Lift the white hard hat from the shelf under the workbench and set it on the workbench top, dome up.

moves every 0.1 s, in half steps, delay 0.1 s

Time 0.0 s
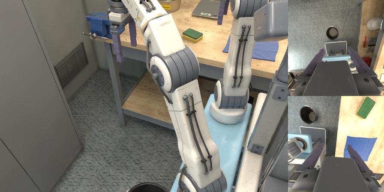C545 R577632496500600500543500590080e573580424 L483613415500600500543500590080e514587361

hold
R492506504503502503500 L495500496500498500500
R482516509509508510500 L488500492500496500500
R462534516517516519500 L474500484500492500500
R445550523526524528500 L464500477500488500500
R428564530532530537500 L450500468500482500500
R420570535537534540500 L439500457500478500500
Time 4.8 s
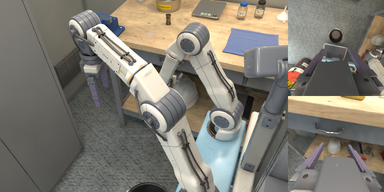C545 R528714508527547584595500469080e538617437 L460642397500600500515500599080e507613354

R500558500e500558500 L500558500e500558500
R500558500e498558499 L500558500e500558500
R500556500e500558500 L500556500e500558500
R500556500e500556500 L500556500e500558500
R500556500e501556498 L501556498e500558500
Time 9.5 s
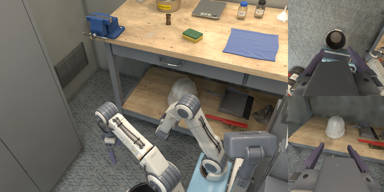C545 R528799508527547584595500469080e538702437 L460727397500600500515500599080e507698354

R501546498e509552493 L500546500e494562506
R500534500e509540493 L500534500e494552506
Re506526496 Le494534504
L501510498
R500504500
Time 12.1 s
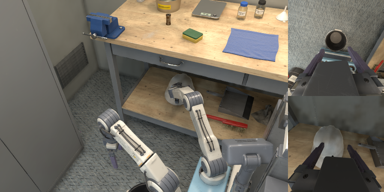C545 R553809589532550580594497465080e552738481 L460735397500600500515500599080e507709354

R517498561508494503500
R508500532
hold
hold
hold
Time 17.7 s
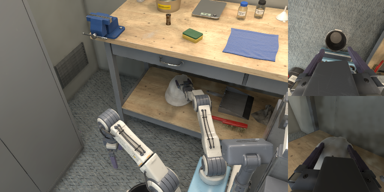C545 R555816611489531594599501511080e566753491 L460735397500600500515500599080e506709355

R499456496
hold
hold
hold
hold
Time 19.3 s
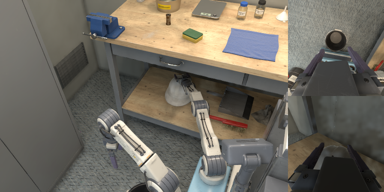C545 R553813626489531594599500511080e566771496 L460735397500600500515500599080e506709354

R501524503
R501514498
R500506494
R501506492
R501506492
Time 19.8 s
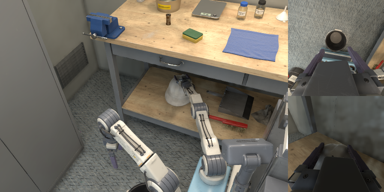C545 R553817627489531595599500511080e566775497 L460735397500600500515500599080e506709355

R501506490
R502506488499500497500
R502506484
R503508480
R503508473
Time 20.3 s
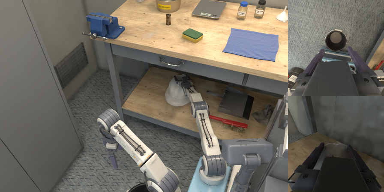C545 R554817625490530595599501511080e566772496 L460735397500600500515500599080e506709355

R503510467
R504510463
R504510459
R504510457
R505510455
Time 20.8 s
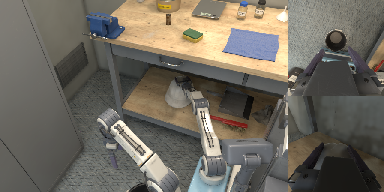C545 R554817620490529595599500511080e566764495 L460735397500600500515500599080e506709355

R505510455
R505510455
R505506455
R504492463
R504474472
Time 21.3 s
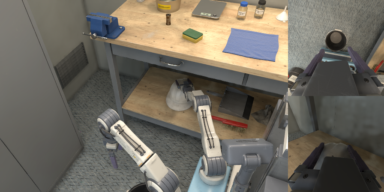C545 R555817612490529595599500511080e566755492 L460735397500600500515500599080e506709355

R502456484
R501444492
R499458496
R501474498
hold
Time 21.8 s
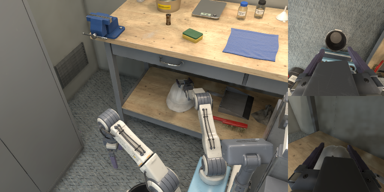C545 R555810608490531595599500511080e566747489 L460735397500600500515500599080e506709355

hold
hold
hold
R501500503500504500500
R502500505497508501500
R504502508496512501500
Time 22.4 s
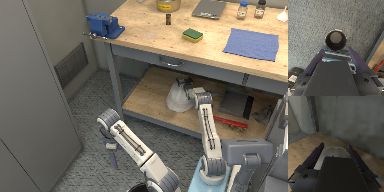C545 R556808608490531595599500511080e566746488 L460735397500600500515500599080e506709355

R505502510494514500500
R505504510494518500500
R506504513491520501500
R506504513491522501500
R506504513491522501500
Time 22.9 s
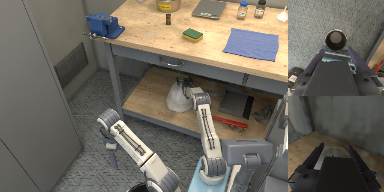C545 R557809610499534594600500501080e564748489 L460735397500600500515500599080e506709355

R504504512491522501500
R506504513491520501500
R506502513491520501500
R506506513491520501500
R506508513491522501500
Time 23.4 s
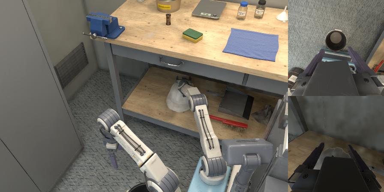C545 R558809613512540591599501487080e560752490 L460735397500600500515500599080e506709355

R506514513491522501500
R505526515489522500500
R505536517491520501500
R505546517493514502500
R505550515
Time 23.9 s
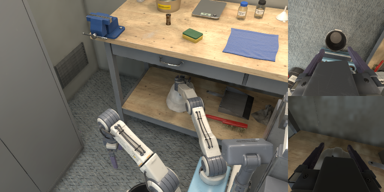C545 R559812615524544586596500474080e557761493 L460735397500600500515500599080e506709354

R505538510
hold
R500508500
R498502495
R495502490
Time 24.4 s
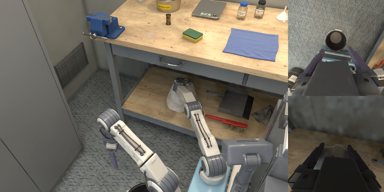C545 R560819618527547584595500469080e556770495 L460735397500600500515500599080e506709354

R495500485
R491500478
R489502471
R485504465498502499500
R483506458
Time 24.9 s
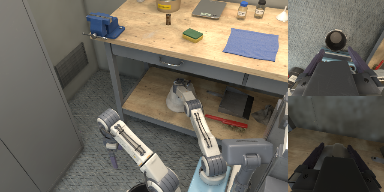C545 R559819615527546584595500469080e555765493 L460735397500600500515500599080e506709355

R481506453497504501500
R481506447499506502500
R480504442499508502500
R477506439499510502500
R478506437499510502500
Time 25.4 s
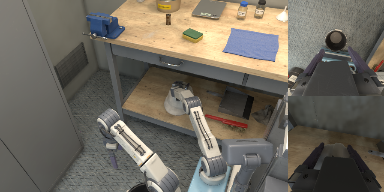C545 R555819606529546584594499467080e553756490 L460735397500600500515500599080e506709355

R476506434499510502500
R476506434499508502500
R477506433499508502500
R476506434499510502500
R476506434499510502500
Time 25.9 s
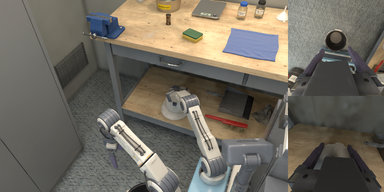C545 R551819594534546582592500462080e548747485 L460735397500600500515500599080e506709355

R476506434499510502500
R477506433499510502500
R475506432499510502500
R476506434
R476506441497508501500
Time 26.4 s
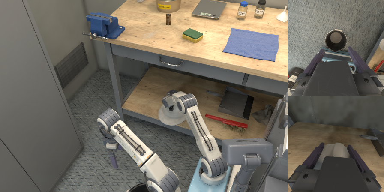C545 R546819582539546580590500456080e544742480 L460735397500600500515500599080e506709355

R480502448
R485486463
R488466473
R484446467
R475438451504504501500
